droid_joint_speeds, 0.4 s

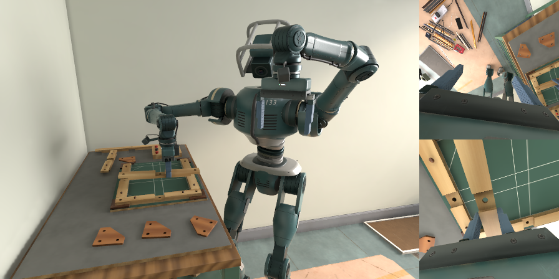R joints 81 56 -81 113 -94 98 104, 410 -252 97, -5 -7 -100, -74 -67 8, 35. L joints 137 29 -124 68 -51 99 -151, 511 234 365, 0 0 -100, 0 -100 0, 110. Torso joints 380. Base. Camera 1181 438 529, -81 -52 -28, -53 85 -1

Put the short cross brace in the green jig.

[-0.20, 0.68, 0.00, 0.42, -0.11, -0.09, -0.33, 0.77, 0.00, 0.01, 0.00, 0.01, 0.00, -0.01, 0.00, 0.00, 0.005, 0.000, 0.000, 0.000]
